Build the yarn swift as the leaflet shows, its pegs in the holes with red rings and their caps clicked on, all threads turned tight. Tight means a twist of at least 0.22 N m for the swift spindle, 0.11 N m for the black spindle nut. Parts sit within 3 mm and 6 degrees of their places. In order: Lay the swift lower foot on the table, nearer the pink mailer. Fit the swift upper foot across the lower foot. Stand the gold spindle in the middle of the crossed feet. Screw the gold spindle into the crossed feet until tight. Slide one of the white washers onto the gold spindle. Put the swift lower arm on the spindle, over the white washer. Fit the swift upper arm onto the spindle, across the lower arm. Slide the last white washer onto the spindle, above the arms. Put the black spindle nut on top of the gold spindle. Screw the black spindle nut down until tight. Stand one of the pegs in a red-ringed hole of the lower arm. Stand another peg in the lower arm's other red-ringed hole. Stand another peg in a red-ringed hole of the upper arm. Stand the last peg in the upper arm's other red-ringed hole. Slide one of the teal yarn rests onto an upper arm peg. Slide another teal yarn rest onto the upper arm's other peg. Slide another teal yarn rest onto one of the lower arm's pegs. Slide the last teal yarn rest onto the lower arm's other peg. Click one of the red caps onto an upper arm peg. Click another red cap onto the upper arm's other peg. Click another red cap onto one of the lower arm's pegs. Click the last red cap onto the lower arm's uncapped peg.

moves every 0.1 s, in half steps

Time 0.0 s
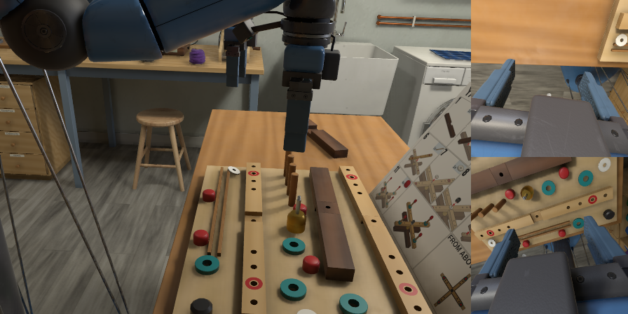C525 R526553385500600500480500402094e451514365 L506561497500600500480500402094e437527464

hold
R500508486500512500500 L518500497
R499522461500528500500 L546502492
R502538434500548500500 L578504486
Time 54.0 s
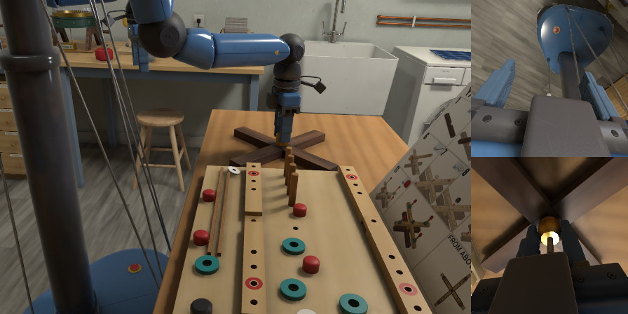C525 R537598495500600500479500598033e466527459 L433568557500600500538500407094e355508537

R502500499
R502502499
hold
hold
R502500499500548500500
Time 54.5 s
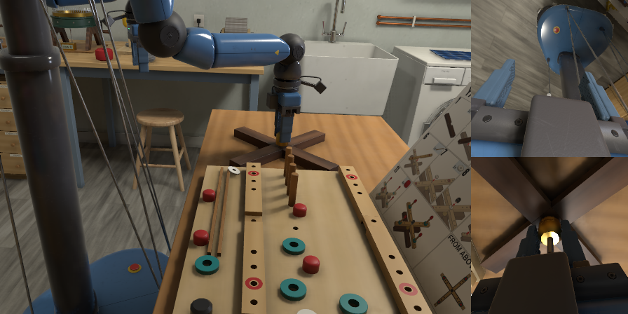C525 R537598495500600501484500599033e467527459 L432568557500600500538500407094e355508537

R502500499500598500500
R500500500498614501500
R500502500500616500500
R500502500500616500500
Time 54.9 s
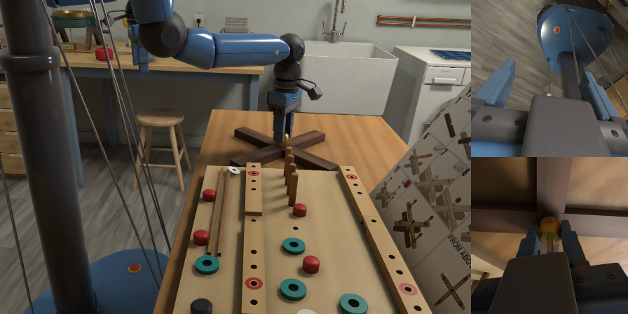C525 R537598495501600500565500576033e467527459 L433568557500600500538500407094e355508537

R500502500500616500500
R500502500500616500500
R500502500500616500500
R500502500500616500500
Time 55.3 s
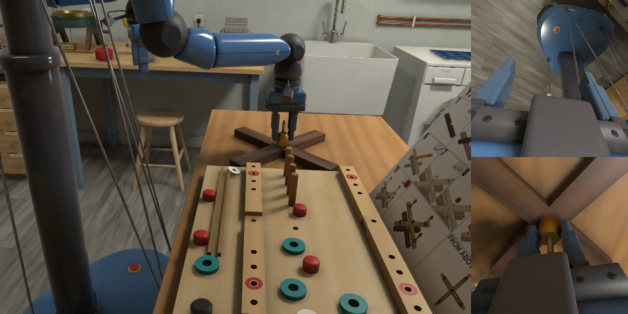C525 R538598495500600499600500497033e467527459 L433568557500600500538500407094e355508537

R500502500500616500500
R500502500502616499500
R500502500502616499500
R500502500502616499500
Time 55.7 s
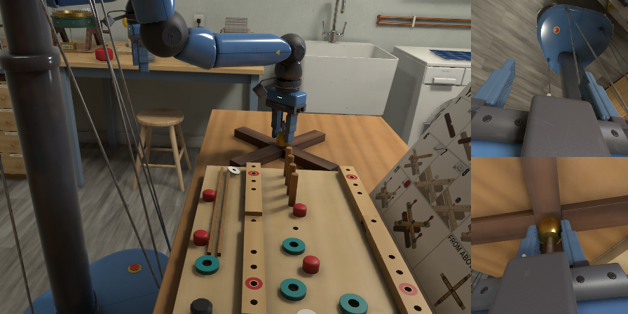C525 R538598495500600499560500420033e467527459 L433568557500600500538500407094e355508537

R500502500500616500500
R500502500500616500500
R500502500502616499500
R500502500500616497500
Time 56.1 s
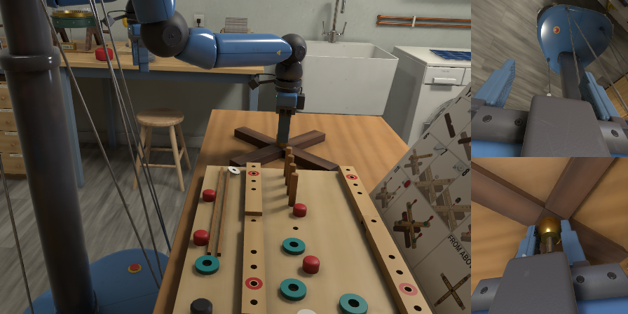C525 R538598495499600500476500403033e468527459 L433568557500600500538500407094e355508537

R500502500500616497500
R500502500502616499500
R500502500500616500500
R500502500500616500500
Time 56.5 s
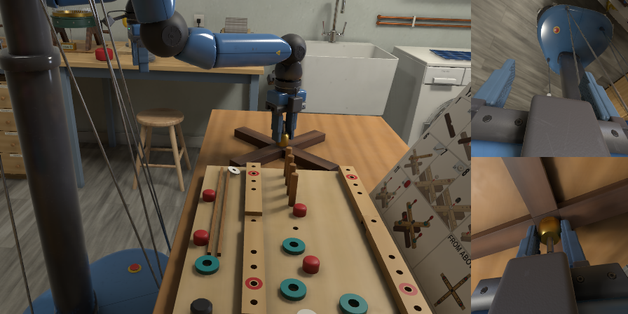C525 R538598494500600500415499448033e467527459 L433568557500600500538500407094e355508537

R500502500502616499500
R500502500502616499500
R500502500502616499500
R500502500502616499500
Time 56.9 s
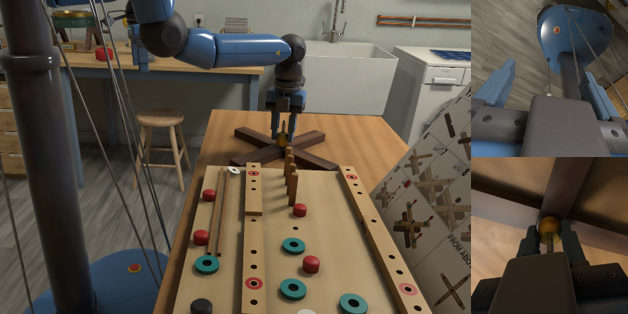C525 R537598494500600500406500534033e467527459 L433568557500600500538500407094e355508537

R500502500499608498500
R501502502499566498500
hold
hold
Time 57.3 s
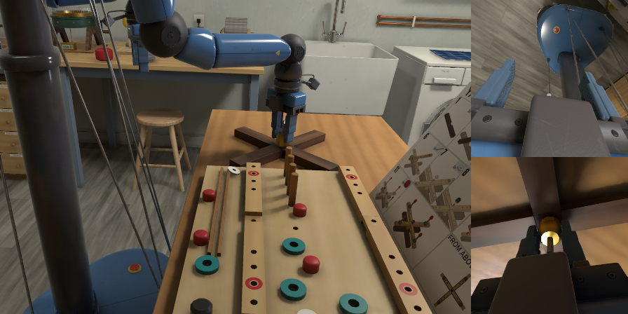C525 R537599495500600500435500576033e467527459 L433568557500600500538500407094e355508537

R500502500499500498500
hold
R500504500502500499512
hold
hold
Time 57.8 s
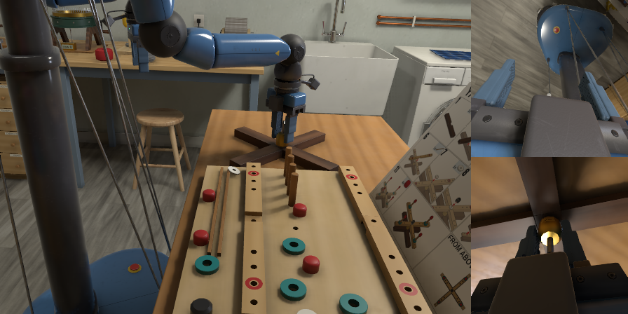C525 R537599495500600501436500576041e467527459 L432568557500600500538500407094e355508537

hold
R503498500499490498500
R502496499499450498500
R500496500500406500500
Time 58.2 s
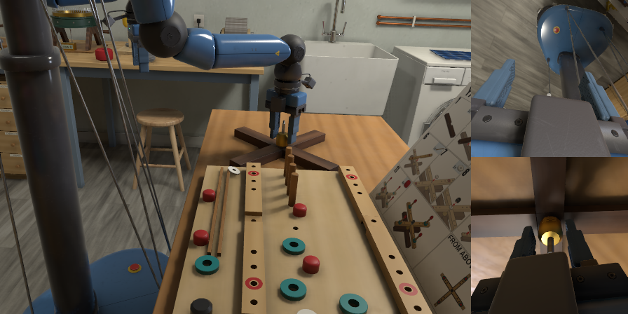C525 R538599494500600500417500556045e467527459 L433568557500600500538500407094e355508537

R498498501500388500500
R500498500500386500500
R500498500500384500500
R502500499500384500500
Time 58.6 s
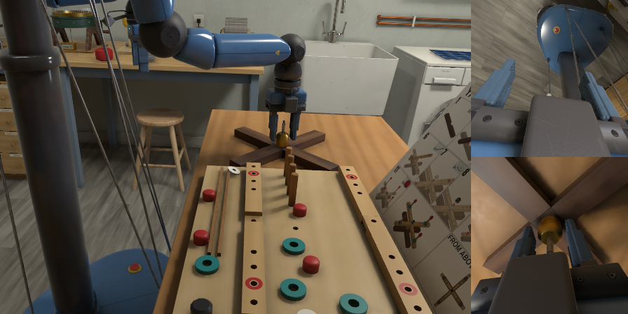C525 R538598495500600501404500471045e467527459 L433568557500600500538500407094e355508537

R500500500498384501500
R501500502498386501500
R501500502500384500500
R500500500500384500500
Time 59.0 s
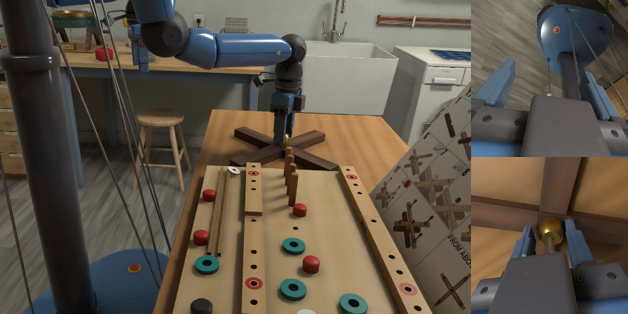C525 R538599495500600500462500408045e467527459 L433568557500600500538500407094e355508537

R500498500500384500500
R500498500500384500500
R500500500500386500500
R498500501500386500500
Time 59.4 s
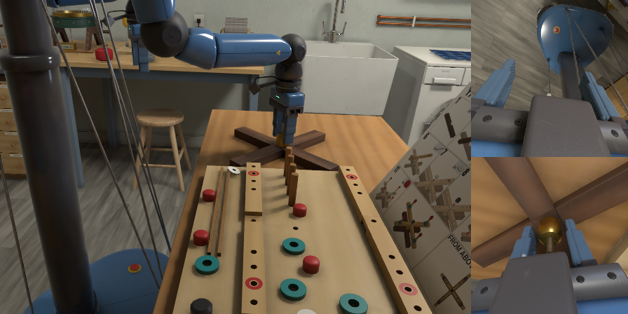C525 R538598495500600500548500412045e467527459 L433568557500600500538500407094e355508537

R498500501500384500500
R500500500500384500500
R500500500500384500500
R500500500500384500500
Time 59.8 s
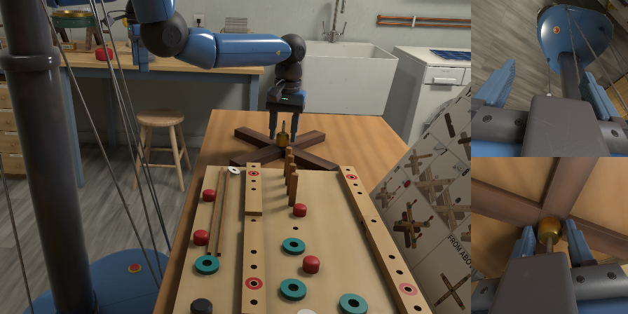C525 R538598495500600500598500482045e467527459 L433568557500600500538500407094e355508537

R499500498500384500500
R499498498499386498500
R500498500499386498500
R500500500500384500500
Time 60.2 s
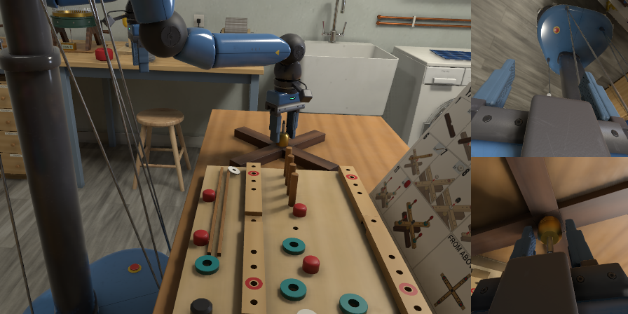C525 R538598495500600500576500565045e467527459 L433568557500600500538500407094e355508537

R500500500500384500500
R500500500500384500500
R500500500500384500500
R500500500500392500460
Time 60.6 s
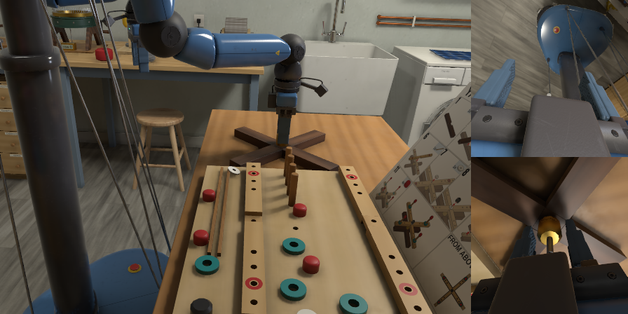C525 R538598495500600500508500600045e467527459 L433568557500600500538500407094e355508537

R500500500500434500460
R499500498500478500460
hold
R500498500
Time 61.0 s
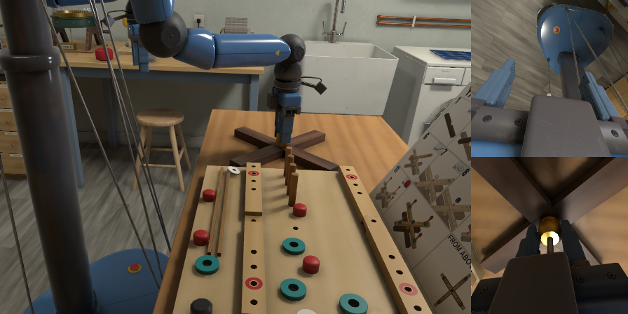C525 R537599495500600500479500598033e467527459 L433568557500600500538500407094e355508537

R500498500500500500466
R500498500500508500500
R500500500500550500500
R500500500500594500500
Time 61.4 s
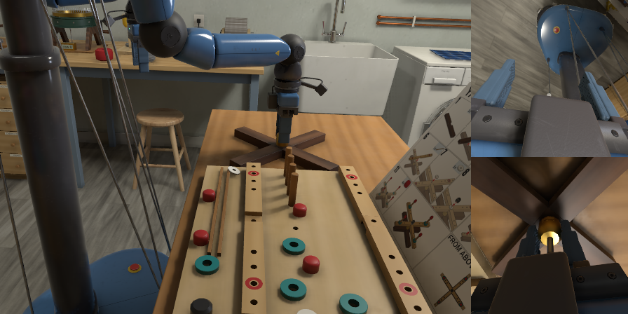C525 R537599495500600500505500600033e467527459 L433568557500600500538500407094e355508537

R500502500500612500500
R500502500500614500500
R500502500500616500500
R500504500500616500500
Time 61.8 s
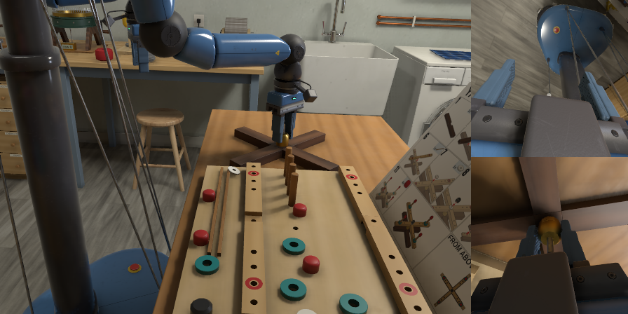C525 R538599495500600500581500559033e467527459 L433568557500600500538500407094e355508537

R500504500500616500500
R500504500500616500500
R500504500500616500500
R500504500500616500500
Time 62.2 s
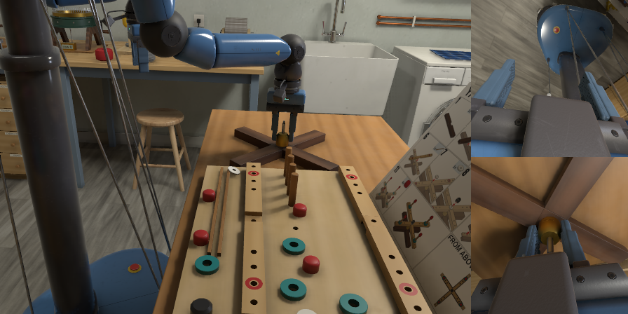C525 R538599495500600500599500485033e467527459 L432568557500600500538500407094e355508537

R500504500500614500500
R500504500500614500500
R500504500500616500500
R500504500500616500500
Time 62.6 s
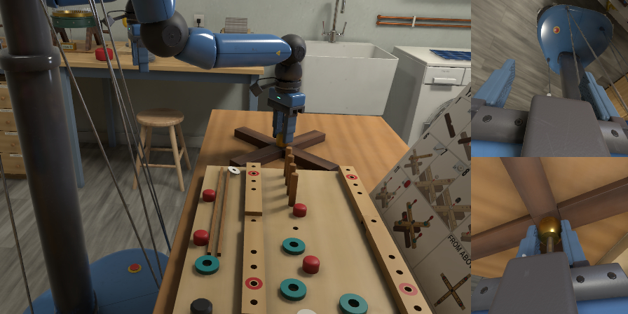C525 R538599495500600500541500409033e468527459 L432568557500600500538500407094e355508537

R500504500500616500500
R500504500500616500500
R500504500502616499500
R500504500502616499500
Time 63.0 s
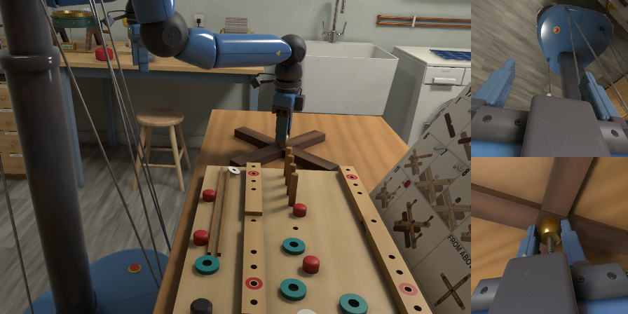C525 R538599495500600500455500411033e467527459 L432568557500600500538500407094e355508537

R500504500500616500500
R500504500500616500500
R500504500502616499500
R500504500500616500500
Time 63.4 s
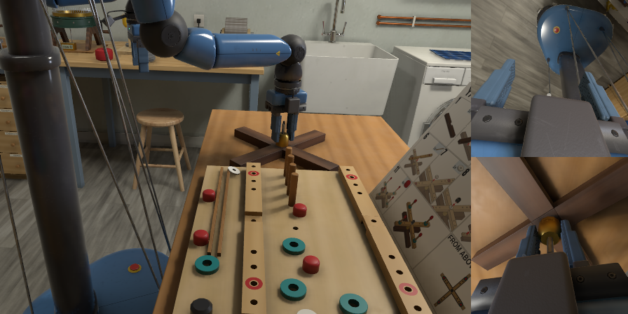C525 R538599494500600500402500479033e467527459 L432568557500600500538500407094e355508537

R500504500500616500500
R500504500500616500500
R500504500500616500500
R500504500500608500500
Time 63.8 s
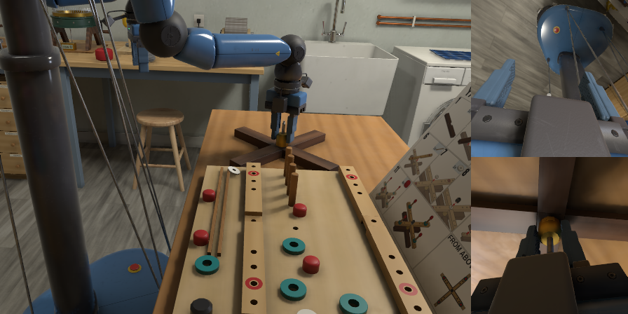C525 R538599494500600500422500562033e467527459 L432568557500600500538500407094e355508537

R500504500500566500500
R500504500500522500500
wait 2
R500504500500500500512
hold
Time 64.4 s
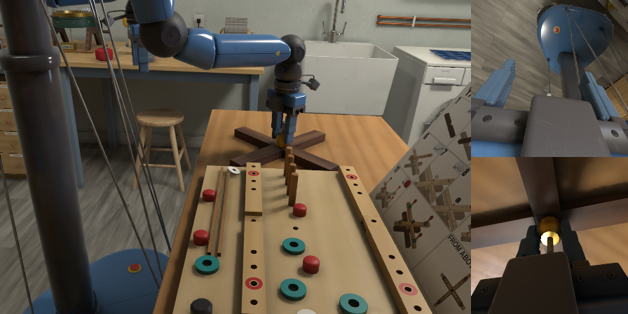C525 R537599495500600500436500576033e467527459 L432568557500600500538500407094e355508537

hold
hold
hold
hold
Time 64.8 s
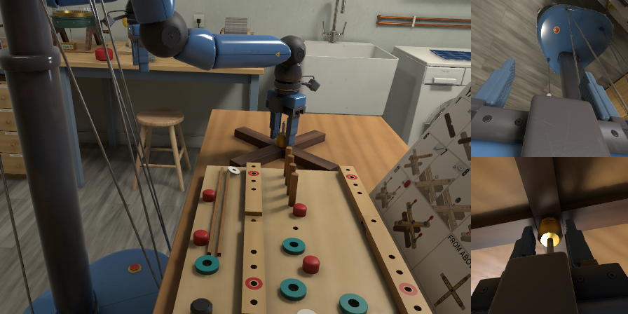C525 R538599495500600500436500576045e467527459 L433568557500600500538500407094e355508537

R500498500499490498500
R500496500499450498500
R500496500500406500500
R500498500500388500500
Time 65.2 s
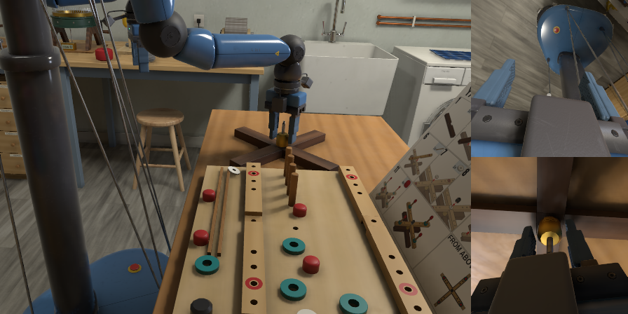C525 R538599495500600500412500547045e467527459 L433568557500600500538500407094e355508537

R500498500500386500500
R500500500500384500500
R500500500500384500500
R500500500498386501500
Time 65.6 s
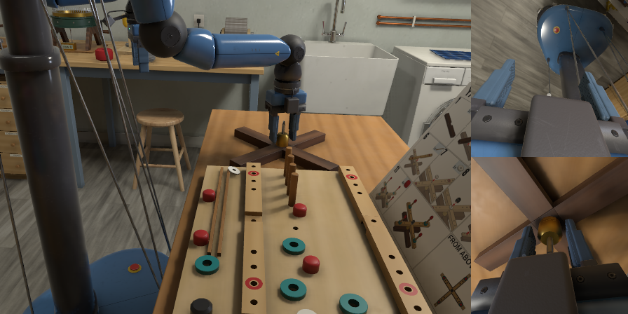C525 R538599495500600500404500471045e467527459 L433568557500600500538500407094e355508537

R500498500498386501500
R501500502500384500500
R501500502500384500500
R500500500500384500500
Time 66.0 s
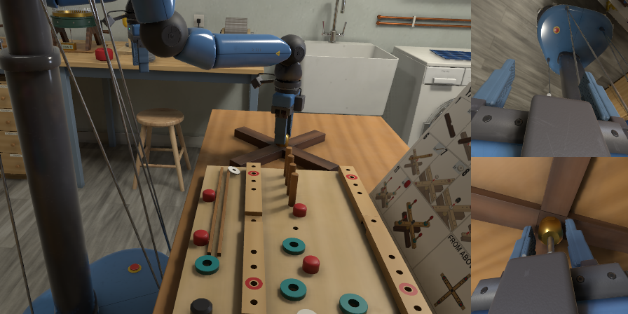C525 R538599495500600500472500404045e467527459 L433568557500600500538500407094e355508537

R500498500500384500500
R500500500500384500500
R500500500500384500500
R500500500500384500500
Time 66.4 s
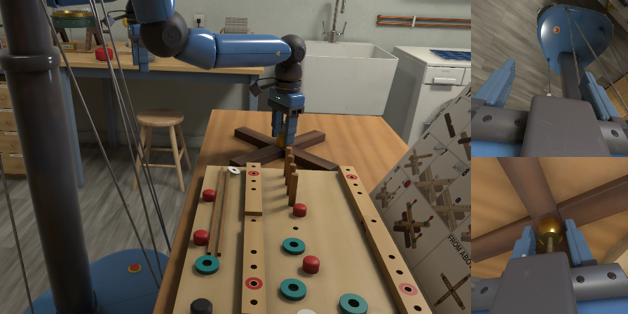C525 R538599495500600500548500412045e467527459 L433568557500600500538500407094e355508537

R500498500498386501500
R500500500497386500500
R498500501500384500500
R497500500500384500500
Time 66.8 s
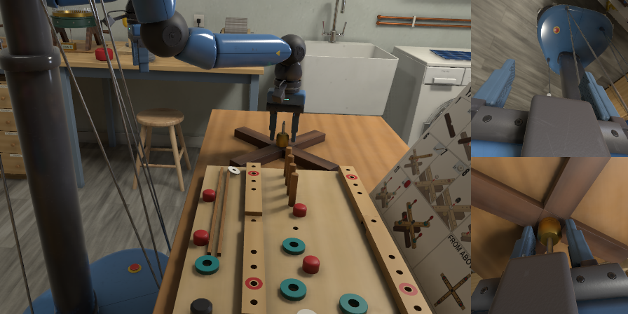C525 R538599495500600500600500493045e467527459 L433568557500600500538500407094e355508537

R499500498500384500500
R499500498500384500500
R500498500500384500500
R500498500500384500500
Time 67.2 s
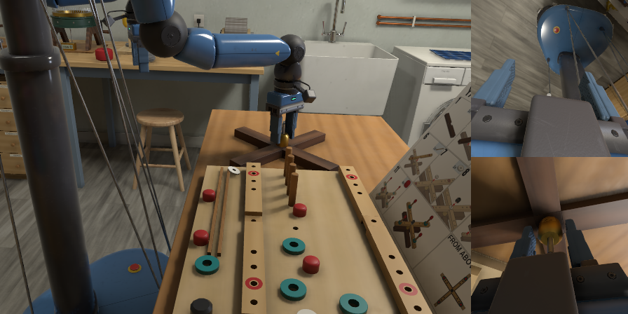C525 R537599495500600500576500565045e467527459 L433568557500600500538500407094e355508537

R500500500500384500500
R500500500500386500500
R500500500500394500460
R500500500500434500460
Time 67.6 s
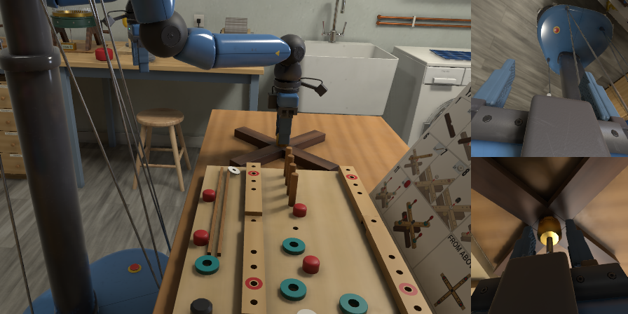C525 R537599495500600500489500599045e467527459 L433568557500600500538500407094e355508537

R500500500500476500460
hold
R500498500500500500465
hold
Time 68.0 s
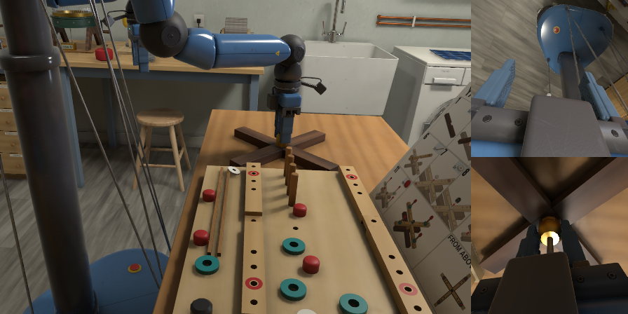C525 R537599495500600500478500598033e467527459 L433568557500600500538500407094e355508537

R500500500500510500500
R500500500500550500500
R500502500500594500500
R500502500500612500500
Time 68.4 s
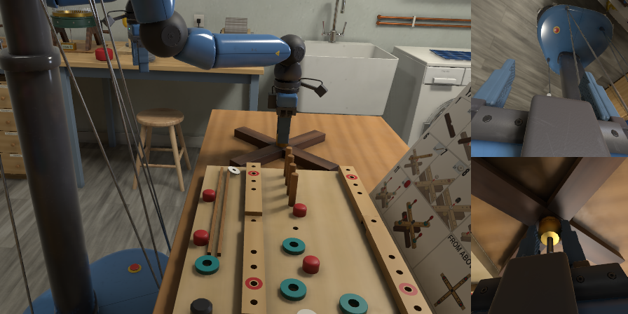C525 R537599495500600500505500600033e467527459 L433568557500600500538500407094e355508537

R500504500500614500500
R500504500500616500500
R500504500500616500500
R500504500500616500500
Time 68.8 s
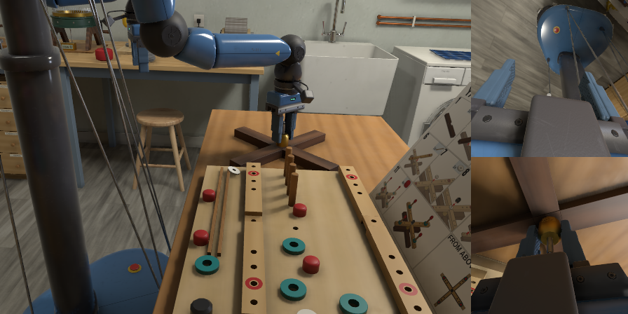C525 R537599495500600500581500559033e467527459 L432568557500600500538500407094e355508537

R500504500500616500500
R500504500500616500500
R500504500500616500500
R500504500500616500500
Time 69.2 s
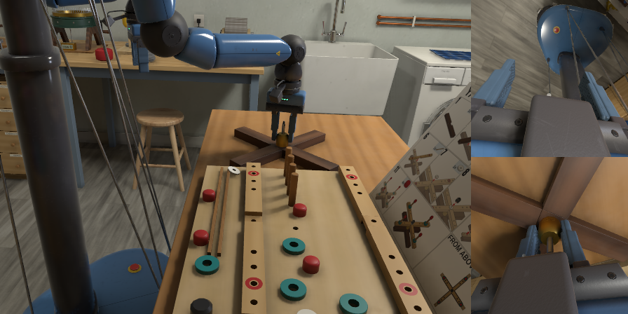C525 R538599495500600500593500464033e468527460 L432568557500600500538500407094e355508537

R500504500500616500500
R500504500500616500500
R500504500500616500500
R500504500500616500500
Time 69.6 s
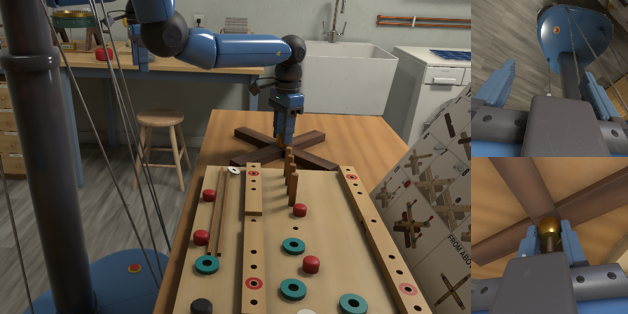C525 R538599495499600500531500405033e468527459 L432568557500600500538500407094e355508537

R500504500500616500500
R500504500500616500500
R500504500500616500500
R500504500500616500500
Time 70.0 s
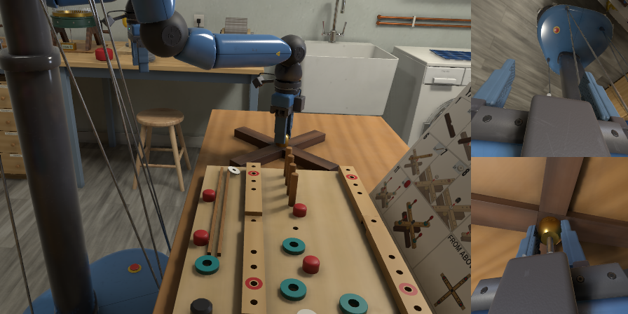C525 R538599495500600500445500416033e467527459 L432568557500600500538500407094e355508537

R500504500500614500500
R500504500500614500500
R500504500500616500500
R500504500500616500500
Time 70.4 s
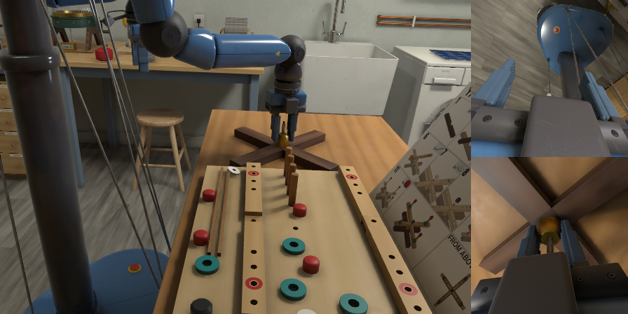C525 R538599495500600500401500490033e467527459 L432568557500600500538500407094e355508537

R500504500500616500500
R500504500500616500500
R500504500500608500500
R500504500500566500500
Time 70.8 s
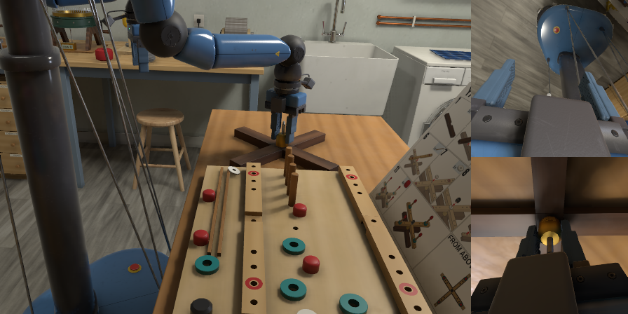C525 R538599495500600500422500562033e467527459 L432568557500600500538500407094e355508537

R500504500500522500500
hold
hold
R500504500500500500512
hold
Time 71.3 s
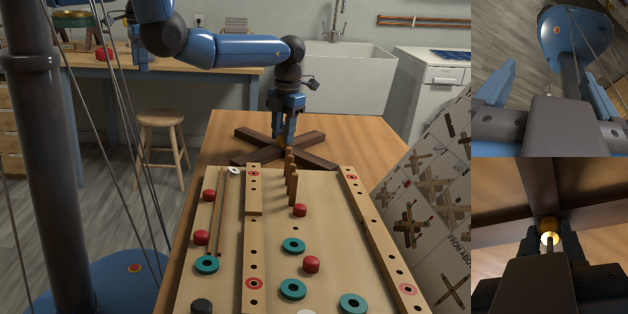C525 R537599495500600500436500577033e467527459 L432568557500600500538500407094e355508537

hold
hold
hold
hold
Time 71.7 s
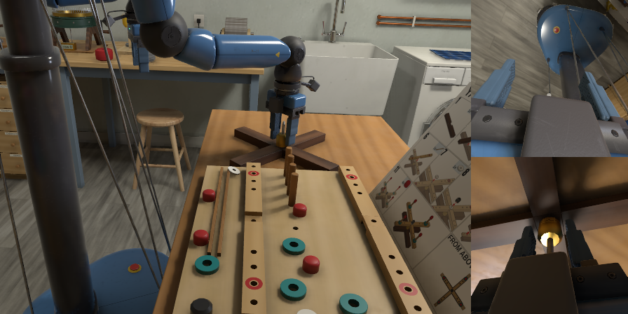C525 R538600495500600500436500576045e467527459 L433568557500600500538500407094e355508537

R500498500500490500500
R500496500500450500500
R500496500500406500500
R500498500500388500500
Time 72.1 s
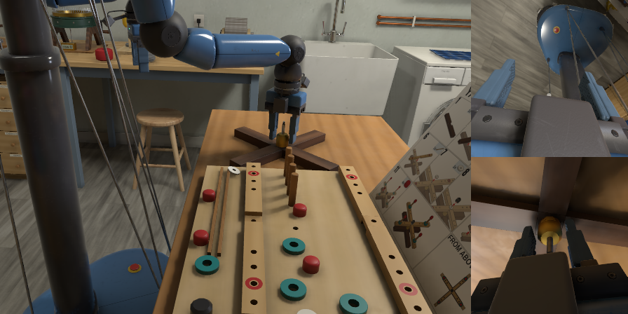C525 R538599495500600500407500537045e467527459 L433568557500600500538500407094e355508537

R502498499500386500500
R502500499500384500500
R500500500500384500500
R500500500500384500500
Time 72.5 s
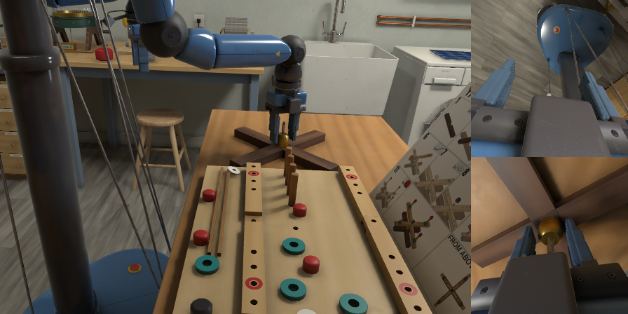C525 R538599495500600500413500451045e467527459 L433568557500600500538500407094e355508537

R500500500500384500500
R500500500500384500500
R500498500500386500500
R500498500500386500500
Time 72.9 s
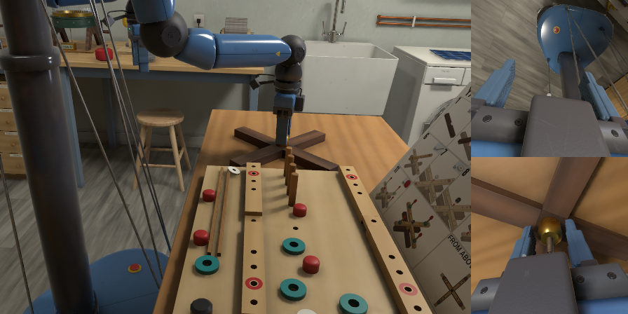C525 R538599495500600500472500404045e467527459 L433568557500600500538500407094e355508537

R500500500500384500500
R498500501498384501500
R498500501500384500500
R500500500500384500500
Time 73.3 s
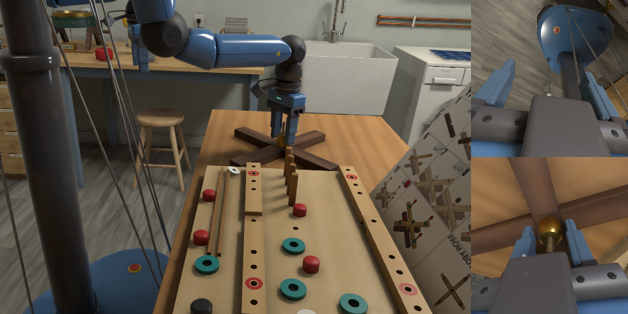C525 R538599495500600500566501425045e467527459 L433568557500600500538500407094e355508537

R500500500499384498500
R500500500499384498500
R500500500500384500500
R500498500500384500500
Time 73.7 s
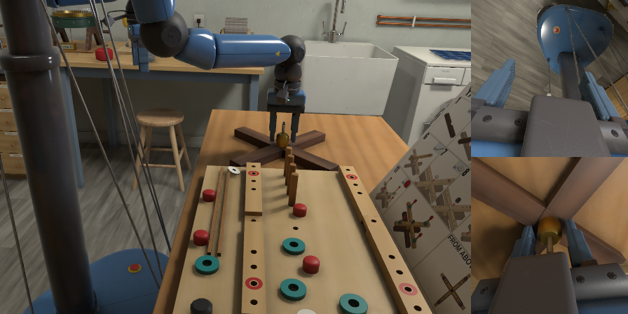C525 R538599495500600500600500493045e467527459 L433568557500600500538500407094e355508537

R500498500500386500500
R499500498500386500500
R500500500500384500500
R500500500499384498500
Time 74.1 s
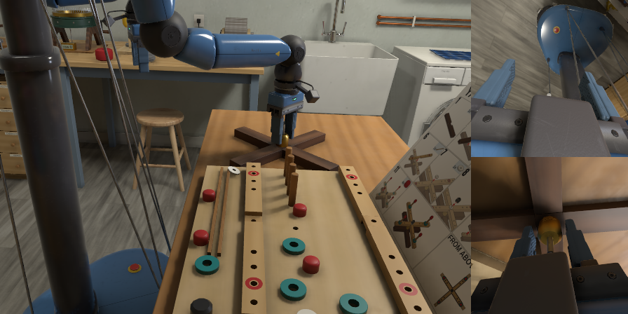C525 R538599495500600500568500573045e467527459 L433568557500600500538500407094e355508537

R500500500499384498500
R499500498500384500500
R500500500500394500460
R500500500500434500460
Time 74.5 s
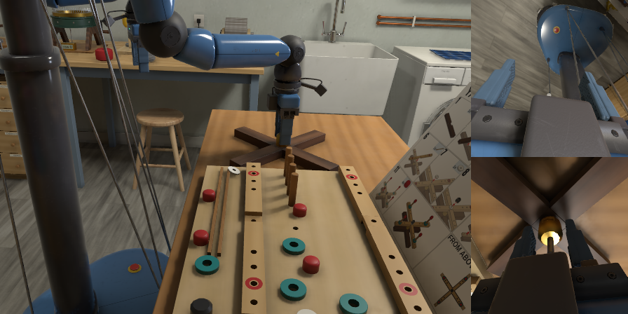C525 R538599495500600500483500599045e467527459 L433568557500600500538500407094e355508537

R500498500500476500460
hold
R500500500500502500460
hold
